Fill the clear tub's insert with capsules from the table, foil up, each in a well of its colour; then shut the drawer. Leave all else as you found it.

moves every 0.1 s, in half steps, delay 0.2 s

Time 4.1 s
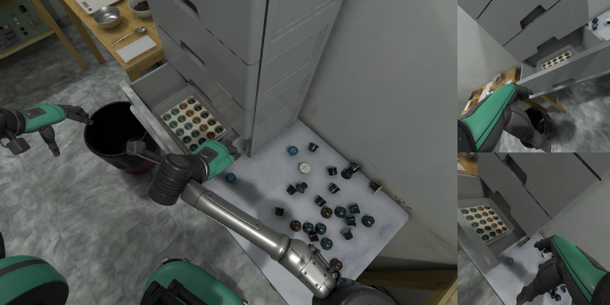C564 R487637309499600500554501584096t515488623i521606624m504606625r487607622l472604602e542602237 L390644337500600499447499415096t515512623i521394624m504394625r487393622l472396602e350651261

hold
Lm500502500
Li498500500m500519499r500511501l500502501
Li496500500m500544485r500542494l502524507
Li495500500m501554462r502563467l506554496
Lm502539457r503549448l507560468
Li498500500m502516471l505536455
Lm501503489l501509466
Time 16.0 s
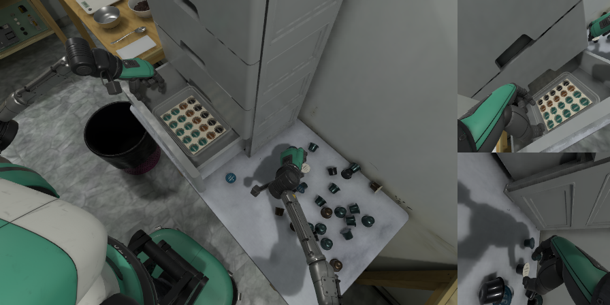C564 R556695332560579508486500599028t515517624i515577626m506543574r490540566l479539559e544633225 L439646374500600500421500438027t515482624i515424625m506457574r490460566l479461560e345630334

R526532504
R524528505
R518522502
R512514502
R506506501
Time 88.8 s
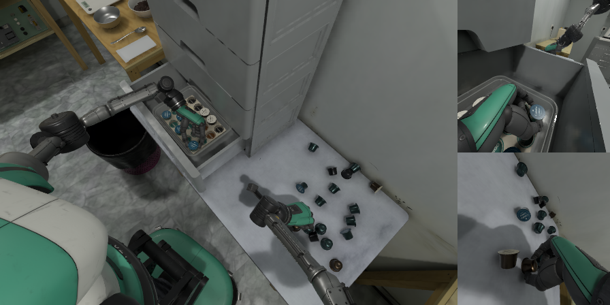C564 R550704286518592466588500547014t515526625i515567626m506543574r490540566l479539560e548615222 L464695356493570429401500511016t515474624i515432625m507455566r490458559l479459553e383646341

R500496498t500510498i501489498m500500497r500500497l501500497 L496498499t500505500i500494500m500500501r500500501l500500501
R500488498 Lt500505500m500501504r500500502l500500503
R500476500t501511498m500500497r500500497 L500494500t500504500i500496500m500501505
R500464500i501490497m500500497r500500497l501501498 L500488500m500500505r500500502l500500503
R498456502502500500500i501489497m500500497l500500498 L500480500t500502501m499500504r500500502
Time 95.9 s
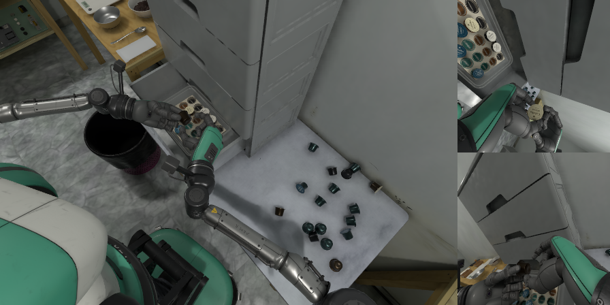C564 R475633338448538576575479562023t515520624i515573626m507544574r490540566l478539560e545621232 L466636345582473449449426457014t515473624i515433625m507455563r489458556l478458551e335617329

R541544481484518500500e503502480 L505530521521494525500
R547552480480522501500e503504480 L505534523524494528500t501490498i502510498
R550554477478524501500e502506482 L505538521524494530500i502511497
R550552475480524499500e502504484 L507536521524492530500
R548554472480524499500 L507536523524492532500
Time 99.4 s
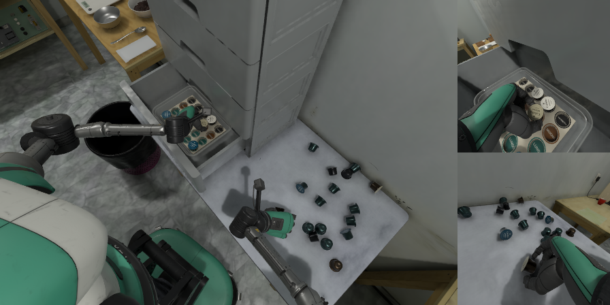C564 R537704295510592537596500473026t515519624i515575626m507544574r490540566l479539560e546630215 L471694376536592512533500406013t515473624i516433625m507455563r489458556l478458551e377646340

Rt500501500i500497499 L500506500t500501500i501499500
Rt501505499i501494498m500500499r500500499l500500499 L500502500t500502500i500499500
Rt501510497i501490497m500500497r500500497l500500497 Lt500503500i500498500
R500498500t501512497i501489497l501500497 Lt500507500i500495500m500500502r500501501l500501501
R500488500t501510498i501490498m500500497r500500497 L500498498t500510500i500493500m500501506r501503503l500500503
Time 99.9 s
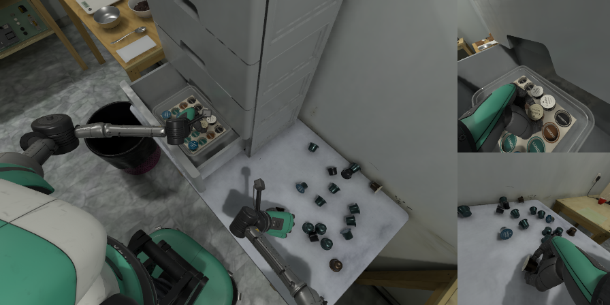C564 R538704295510592537596500473013t515527624i516565625m507544573r490540566l479539559e546631215 L471695376537592512533500406016t515474624i516431625m507455563r489458556l478458551e377646340

R500476500m500500497r500500497l501501497 L500496498t499510500i499496500r500502506l500501504
R500464500m500500497r500500497 L500488500i499498500m500500506
R497456504m500500497r500500497l500500498e506480499 L500480500t500500501m500500505r500500503l501502504
R478454515506494501500m500500497r500500497l500500498e505482505 L500474500t500497500m500500504r500500502
R455456530512486500500e502492514 L498470498m500500503r500500502l501501503
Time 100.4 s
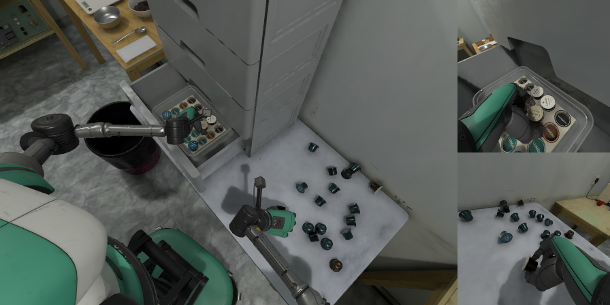C564 R538699295510592537596500473011t515528624i515564625m507544568r490540561l479540554e546629214 L471694376537592512533500406030t515485624i515425625m507456570r490460562l478459555e377646340

R436452542516480498500m500500497r500501498l500501498e499498522 L495460489494504499500r500500502
R427446546518476498500e498498528 L493452481484508496500r500500502
R425444546518476498500e498496532 L491444475479512493500r500500502l500500501
R425444546518476498500m499501499r499501499l500501499e497498536 L490438468477514491500
R426442550520476501500e495496538 L492432469475514491500
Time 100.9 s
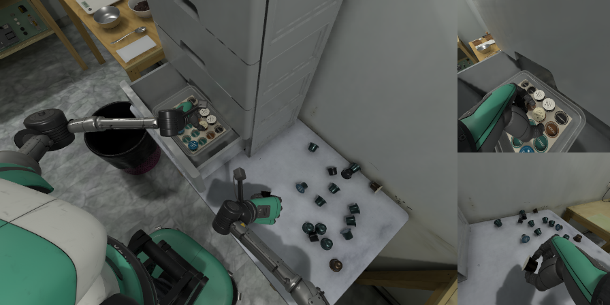C564 R523685306504587550599502489011t515528624i515564625m507544564r491541558l479540552e546627219 L470684372539592504529492405027t515482624i515424625m507456574r490460565l479461559e374643341

R426446550520474501500e493498539 L491434466473514492500t500503500i500497500
R425446548520474499500t500509498r500501499e490496543 L491432466473514492500t500504500i500496500
R425444548520476499500e490496545 L491434466473514490500
R426444550520476501500e488494547 L490434468473514490500
R426446550520476501500e486494546 L490434468473516490500
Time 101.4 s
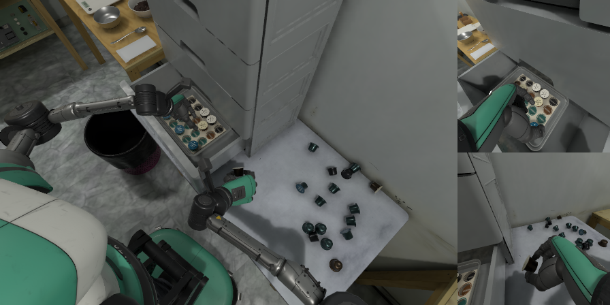C564 R503670319492577564599500512012t515528624i515564625m506545563r490542556l478541551e545626230 L468666363545587479516468406031t515485624i515421625m507456574r490460566l478461560e367636343

R426446550520476499500e484494546 L492436469475516491500
R427446548520474499500e480490546 L492438469475514492500
R431450545518476498500 L494446471477512493500
R440454540516480500500 L495452475479512493500
R453464534512484500500 L495462481483508494500
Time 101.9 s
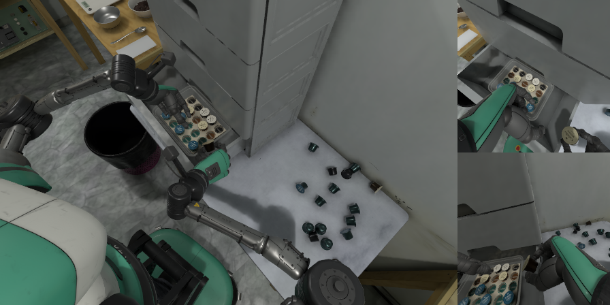C564 R483655334477564573594496533012t515528624i515564625m506545563r490542556l478541551e540624243 L466649353548575454501447415032t515486624i515421625m507456574r490460566l478461560e364631344

R464474525510488499500e491492521 L496472485488506496500
R480484513506492501500 L499484492494504499500
hold
R500498500502500500500 L500498498
hold
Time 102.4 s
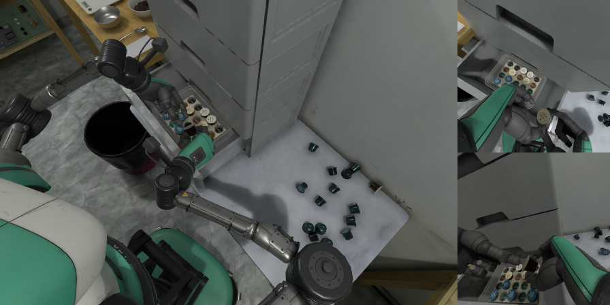C564 R472648341469558575590492544012t515528624i515564625m506545563r490542556l478541551e537622250 L465641349547567443494438422032t515486624i515421625m507456574r490460566l478461560e364630344

hold
hold
R500500498 L510510489497500495500t500498500i500501500
L517518480495498493500t501493500i501506500m500500499r500499499l501500499
L519520478495498495500t500497500i500502500m499500500r500499500l501500500
L515516482497498495500t500497500i500503500
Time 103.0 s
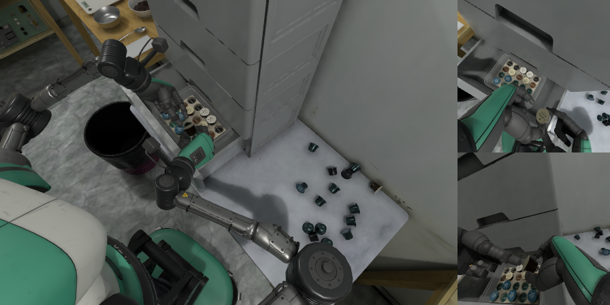C564 R472648341469558576590492543012t515528624i515564625m506545563r490542556l478541551e537623250 L466642348548566443493437422032t515485624i515421625m507456574r490460566l478461560e364630344

L510512487t500493499i500507499m500500498r500500499l500500499
L505508493498498498500t500496500i500505500m500500501r500501500l499500500
L505502495t500493500i500508500m500500501r500500501l500500501
Rt500507498i501493498 Lt500497501r500500501l500500501
Rt500502499i500497499 Lt500496499i500504499m500500499r500500499l501500499
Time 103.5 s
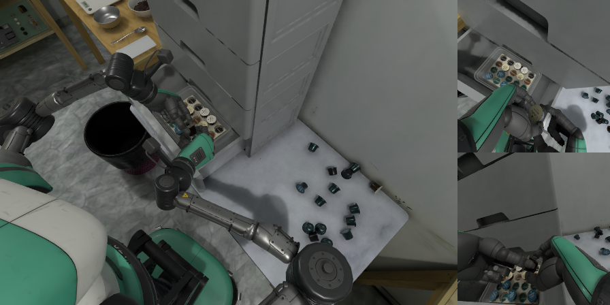C564 R472648341469558576590492543012t515528624i515564625m506545563r490542556l478541551e537623250 L469646344551563441492435424019t515477624i515429625m506456573r490460565l479461559e364633343

Rt500499500i500501500 Lt501493498i501507498m500500497r500500497l501500497
Rt500499500 Lt501490497i501509497
Rt500498500i500502500 Lm500500497r500500497l501500497
Rt500498500i500503500 Li501509498m500500497r500500497
Rt500495500i500506500m500500502r500499501l500499501 Lm500500497r500500497l500500498
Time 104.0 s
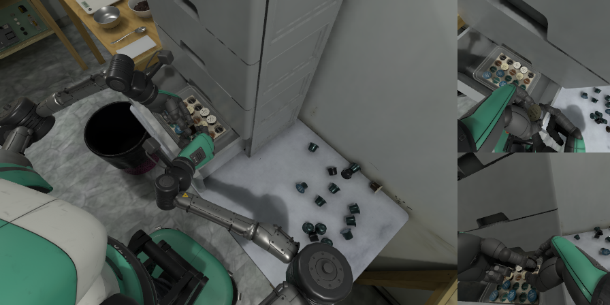C564 R473648341469558576590492543014t515526624i515565625m506545563r490542556l478541551e537623250 L470646343552562441492435424013t516473624i516433625m506456572r490460564l479461557e365633343

Rm500501504r500497503l501497503 Lm500500497r500500497l500500498
Ri500504500m500500506r500499506l500498505 Lm500500497l500500498
Rm500500506r500499505 Lm500500497r500499497l500499498
Rl500500502
Rr500500502l500501503 Lm500500497l500499498
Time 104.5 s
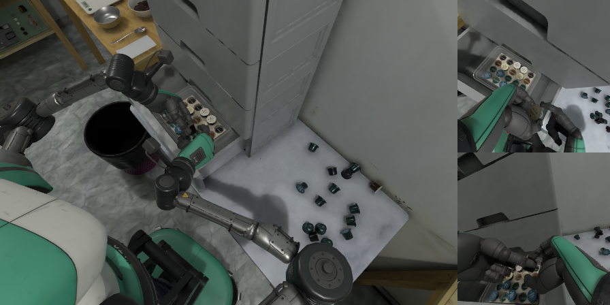C564 R472648341469558576590492543022t514521624i515572625m506545567r490540560l479539554e537623250 L470646343552562441492435424013t516473623i515433625m506456567r490460559l479461554e365633343

Rm500500502r500500502
Rr500500502l501500502 Lm500499498r500499499l500499499
Rr500500502l501500501 L498498502
R503496494m500500501l501500501 L495494505
R506490487r500500501l500500501 L491490509r499499499
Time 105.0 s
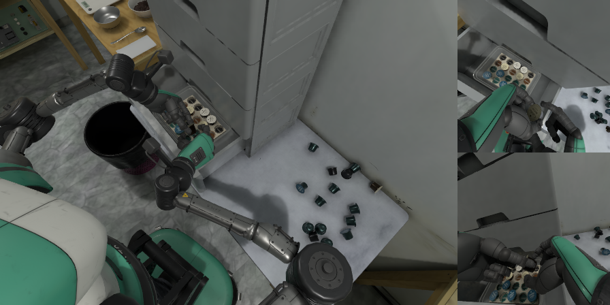C564 R472648341469558576590492543023t514521624i515573625m506545572r490540564l478540558e537623250 L470646343552562441492435424013t516473623i515433625m506456563r490459557l478459551e365633343

R509482479m500499501 L486482514
R514480472498500500500 L483480520502502500500
R533496466490500497500m500499501e524484461 L490494517506504501500
R554518463485500494500m500500501e530482446 L500512514510506501500
R570532459479500491500e534482432 L507526511514508502500
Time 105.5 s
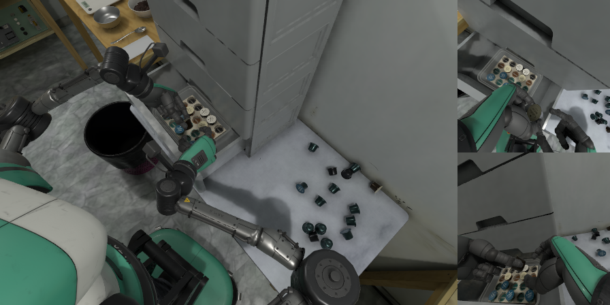C564 R475645336469558575590492543023t514521624i515573625m506544573r490540566l478539559e539621247 L467642347551563441492436424013t516473623i515433625m506455563r490458556l478459551e363632343

R579536454473500490500e531482423 L509532511516508504500
R583536453473500490500e525480419 L509534511518508502500
R581536453473500488500e521480420 L508536513520510503500
R581538451473500488500e515484421 L508538513520510503500
R581536451473500488500e508486426 L508536513520510503500
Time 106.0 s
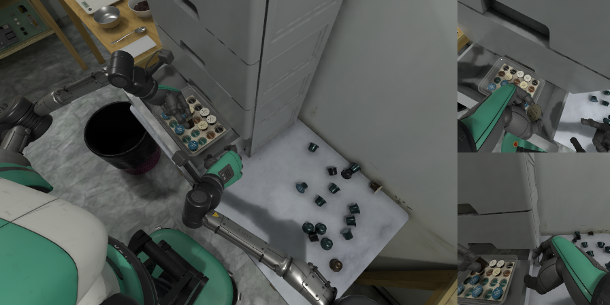C564 R491652326473572564589494544022t514521624i515573625m506544574r490540566l478539559e547616228 L468648350547570445488444418013t516473623i515433625m506455563r490458556l478459551e363633343

R582536449473500488500e504488428 L508536513520510503500
R578536444473500488500e502488428 L508536513520510503500
R577536442475500489500e497488431 L508536513520510503500
R577536442475500489500 L508538513520510503500
R577534442475502489500 L508536513520510503500
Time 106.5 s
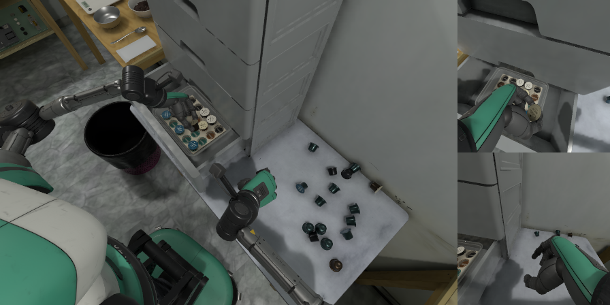C564 R515663310482589542589496546022t514521624i515573625m506544574r490540566l478539559e549613208 L470660355539581456480461410013t516473623i515433625m506455563r490458556l478459551e364635342

R575536442475502489500 L508538513520510503500
R575536442475500489500 L508538513520508505500
R575536440475500489500 L508536513520508503500
R575536440475500489500 L508536513520510503500
R575536440475500489500 L508538513520510503500
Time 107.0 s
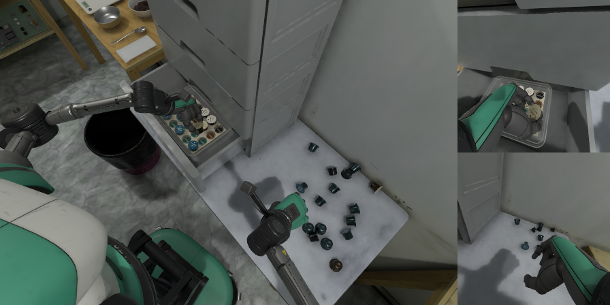C564 R535674293492597521588497547022t514521624i515573625m506544574r490540566l478539559e546612192 L472670359532589468473476407013t516473623i515433625m506455563r490458556l478459551e365638342

R575538440476500487500 L510538514518510502500
R575538440478502487500 L510538516518510502500e504506499
R575536442477502489500 L510534516518508502500
R573536441475500489500 L510528514518508502500
R568534445477500489500 L513526510514508502500
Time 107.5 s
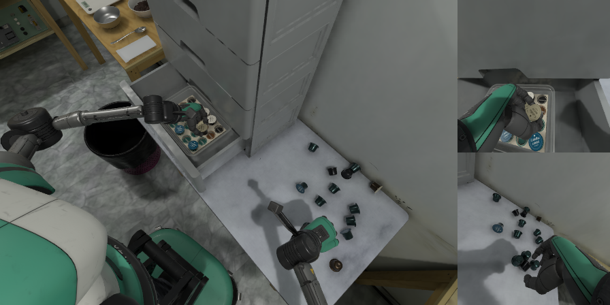C564 R554683277501600501588499547022t514521624i515573625m506544574r490540566l478539559e543612182 L474680363528594479465490407013t516473623i515433625m506455563r490458556l478459551e367640341

R561530450481500489500 L513522512512506502500
R550524460485500492500 L509518509510504501500
R534518470489500494500 L507512507508504501500
R518510484492500497500 L505506505
R507502495 L502502502
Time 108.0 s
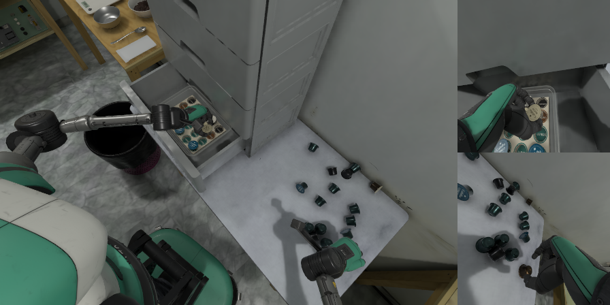C564 R573692260510597480588500547022t514521624i515573625m506544574r490540566l478539559e541613179 L477688367524597491458502409013t516473623i515433625m506455563r490458556l478459551e369643340

R502500500
hold
hold
R501514496 L502510500504500503500t499492498r500499500
R501530494502500498500 L502520500505500505500
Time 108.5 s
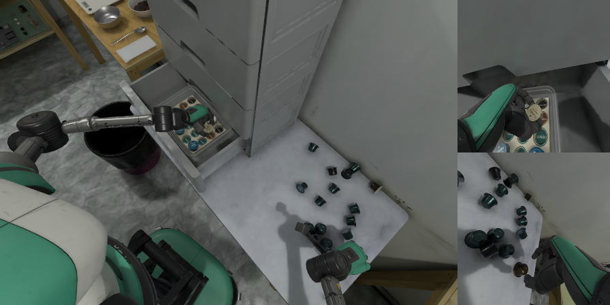C564 R576694258512597477588501547022t514521624i515573625m506544574r490540566l478539559e541613179 L477689367524597492457504410013t516473623i515433625m506455563r490458556l478459551e370643340

R501536492 L502520500503500505500
R501530492 L502512500503500505500
R501524494 L500510500
R501516496t501502500i500498500 L500510500t501494499i501507499
R500508498t501507500i500493500 L500512500t500498500i500502500
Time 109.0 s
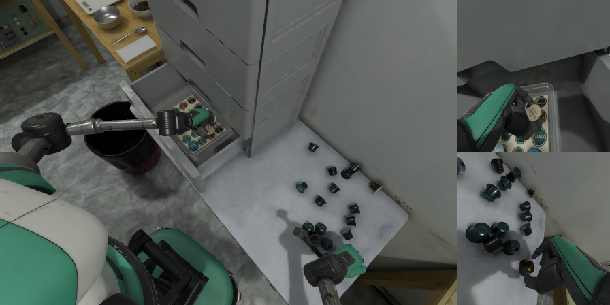C564 R577701257512597478588500547022t514521624i515573625m506544574r490540566l478539559e542614180 L478693368520598496457505410013t514472623i515433625m506455563r490457556l478459551e371645340

Rt500505500 L500510500t500501500i500499500
Rt500504499i500496499m500500499l500500499 Lt500501500
Rt500500501i500499500m500500501l501500500 Lt500502500i500498500
Ri500499501m500500501 Lt500502500i500498500
R500498500t500502500i500497500m500499500 Lt500505500i500495500m500500502r500501501l500501501
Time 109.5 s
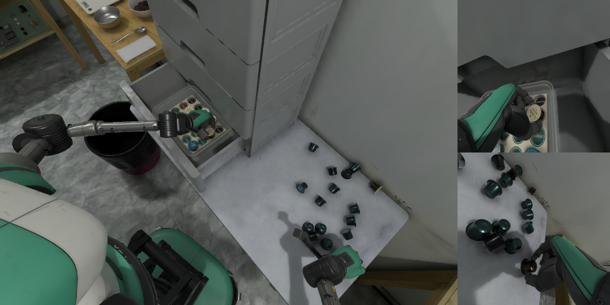C564 R577703256512597478588500547014t515526624i515567625m506544574r490540566l478539559e542615181 L478695368520598496457505410016t514474624i515432625m506455563r490457556l478459551e372646339

R500488500t501509498i501490498m500500497r500501498l500500498 Lt501505500m500501506r500502504l500501504
R500476500t501513497i502487497r500500497 L500496500t501505500i500496500m500502507r500501503l500501503
R500464500m500500497r500500497l500500497 L500488498t501503501m500501507r500501506l501501506
R498456502500502502500i501489497m500500497r500500497 L498480498m500500505r500501505l501501504
R486456512503502510500m500500497r500500497l501501498 L498476500m500499504r500501505l501501504
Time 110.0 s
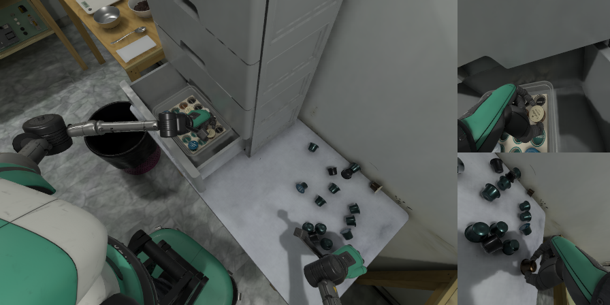C564 R577699257513597478588499547012t515527624i516565625m506544572r490540563l479539557e542614180 L478695368520598496457505410024t515480624i515426625m506457569r490459560l478460555e372646339

R472460524505502521500m500500497r500500497l501501498 L498472498498500498500t500501500r500500502
R463460533506504529500m500500497r500500497l500501498 L493466489495500489500r500500502
R458456539508504533500 L489460476493502481500r500500501e460480499
R458452541509504536500m500500497r500501498l500500498 L491454466489502474500
R456452540509504536500e510486516 L495450461486502470500
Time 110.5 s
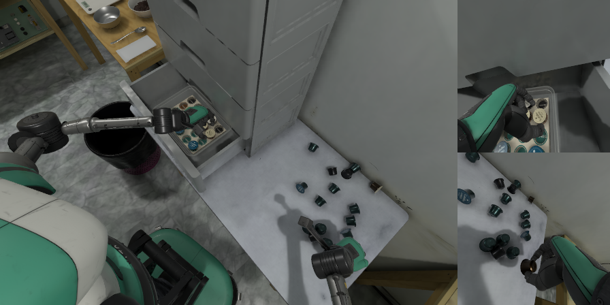C564 R570688262496598482589512545012t515527624i515565625m506544567r490540559l479541554e541612178 L477687366525597494457505410027t515482624i515425625m506456574r490460566l479461560e370644340

R456454542509504536500m500501497r499501498l500501498 L503452460486502468500i500499500
R458454543509504536500 L510454459486502468500
R456456540509504538500 L514456459486502468500
R456456540509504536500r500502499 L516458460487502466500
R456456540509504536500 L516460460487502466500
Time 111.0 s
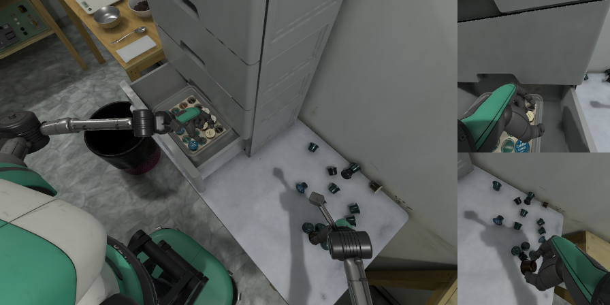C564 R557676274464593491582536544012t515527624i515565625m507545563r490541557l478542551e543609183 L479674355551584483457507410027t515482624i515424625m506456574r490460566l479461560e359640338

R456456542509504536500 L518460458484502468500t501503500i500497500
R456456542509504536500 L520460458486502468500
R456458540509504536500 L520460458487502466500t500503500
R454458540509506536500 L520462458487502466500
R454460540509506536500 L520462458486502468500
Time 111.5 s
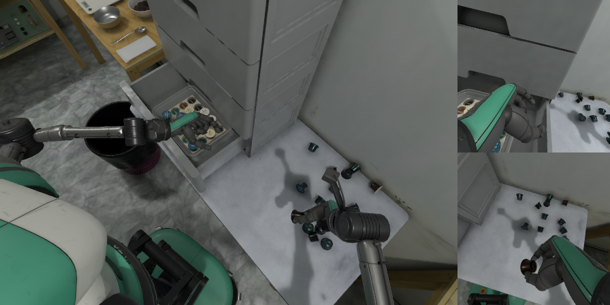C564 R544664286436577501568557545012t515527624i515565625m507545563r490543556l478542551e545608189 L484662344573563473458509410031t515485624i515422625m506456574r490460566l479461560e354642334

R454460540509504536500 L522462459486502468500e507538477
R454460540509504536500e507496525 L522462457487502466500e512546469
R452460542509504536500e505496523 L522464457487502466500
R452460542509504536500e505500523 L522464459487502466500
R452462540509504536500 L524464459487502466500
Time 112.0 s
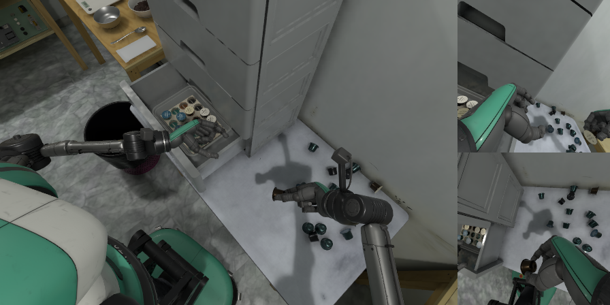C564 R531652297415551510549572548012t515527624i515565625m507545563r490543556l478542551e547608195 L491651332587534465460510409032t515486624i515421625m506456574r490460566l479461560e355652328

R452462540509504536500 L524466459488502468500
R456462538509506534500 L521466463488500470500
R461468535508504529500 L519472464489500474500
R468474526507504523500 L516476472491502479500
R475482519506502517500 L511482479494502483500
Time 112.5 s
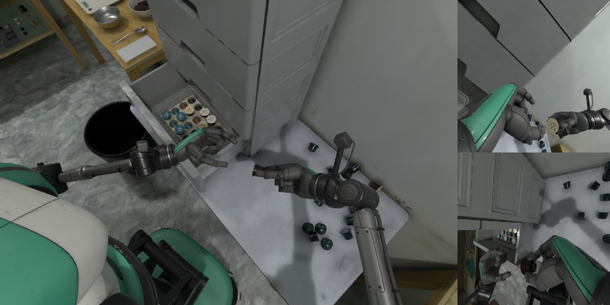C564 R518640309404521516527580554012t515527624i515565625m507545563r490543556l478542551e549609201 L497641321592504462461511408032t515486624i515421625m506456574r490460566l479461560e363668313

R486490510503502510500 L505490491497500490500
R493496505 L503496496
hold
hold
hold
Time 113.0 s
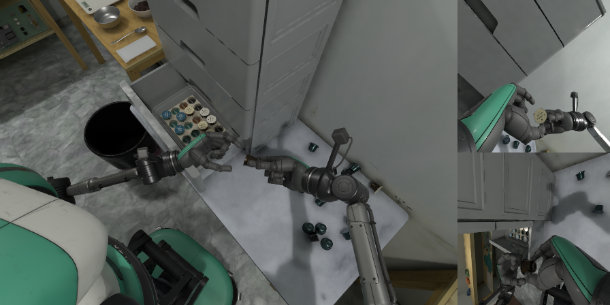C564 R513637312402510518519581556012t515527624i515565625m507545563r490543556l478542551e549611204 L499638317592493461462511408032t515486624i515421625m506456574r490460566l479461560e368674304

L517500494t500498500i500501500
L534502489t500493499i500505500m500500499r500500499l500500499
Rt500512497 L538502487500498500500t500497500i500502500m500500501r500500501l500499500
L532502488t500498500i500502500m500501500r500499500
L521500493t500494500i500506500m500500498r500500498l500500499
L511500495t500496500i500504500m499500500r500501500l500501500
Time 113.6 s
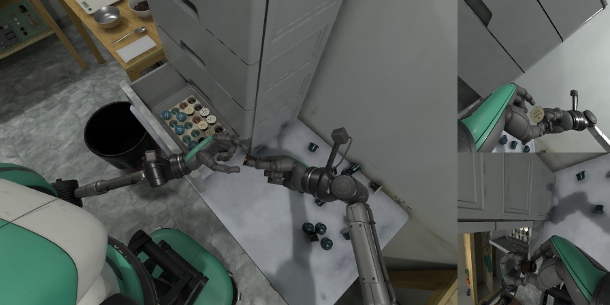C564 R513637312402510518519581556012t515527624i515565625m507545563r490543556l478542551e549611204 L504638316592493461462512408027t515482624i515424625m506456574r490460566l479461559e374676302

L504500499t500492500i500508500m500500501r500500501
Rt500509498i501491498 Lt500493500i500508500r500500501l501500501
Rt500503499i500497499 L500500500t500497500i500503500m501500500l501499500
Rt500499500i500501500 Lt501494498i501507498m500500497r500500497l501499498
Rt500499500i500501500 Lt500491497i501510497
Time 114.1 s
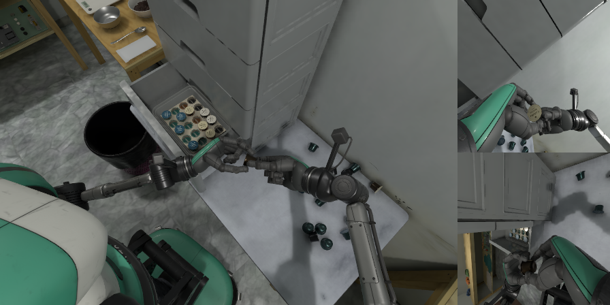C564 R513637312402510518519581556012t514527624i515565625m507545563r490543556l478542551e549611204 L508638314592493462463511408015t515474624i515432625m506457574r490460566l479461559e378677301

Rt500498500i500502500 Li501509498m500500497r500500497l500500497
Rt500498500i500502500 Lt500491498i501509498m500500497r500500497
Rt500495500i500506500m500500502r500499501l500499501 Lm500500497r500500497l500500498
Rt501496500m500499506r500499502l500500503 Lm500500497r500500497l501499498
Rr500498506l500499504 Lm500500497r500500497l501499498
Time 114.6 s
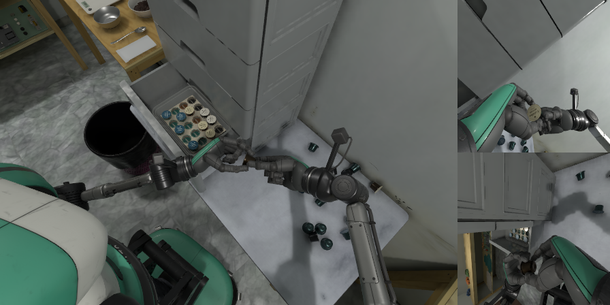C564 R513637312402510518519581556016t514525624i515568626m507545563r490543556l478542551e549611204 L508638314592493462463511408013t515473623i516433625m506457570r490460562l479460556e378677301

Rm500500506r500499504
Rm500500506l501497504 Lt501491498m500500497r500499497l500500498
Rr500498503l501498503
Rl501499503
Rr500500502 Lm500499498r499499499l500499499
